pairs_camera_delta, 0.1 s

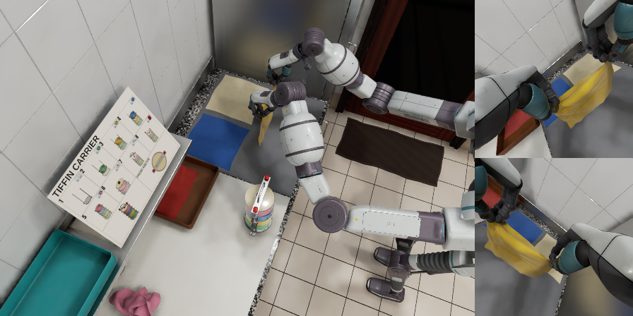R 177 -338 1667, 1 52 85, -97 -20 13, 0, tips 23 58 151, 30 74 154, 6 55 152. L 104 -185 1578, 0 51 86, 83 47 -28, 0, tips 22 -53 150, 30 -65 153, 6 -65 153. Base. Camera 1519, 0 -51 -86

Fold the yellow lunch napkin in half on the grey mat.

R: position x=-14 y=-3 z=+9 rotation rx=+0.1 ry=-0.2 rz=+0.1 thumb thumb_x=+2 thumb_y=+18 thumb_z=-8 index index_x=-1 index_y=-10 index_z=-3 middle middle_x=+0 middle_y=-3 middle_z=-2 | L: position x=-14 y=-3 z=+8 rotation rx=+0.2 ry=-0.4 rz=+0.2 thumb thumb_x=+2 thumb_y=-15 thumb_z=-6 index index_x=-1 index_y=+12 index_z=-5 middle middle_x=+0 middle_y=+4 middle_z=-2 | base forward=+0 left=+0 turn_left=+0.0
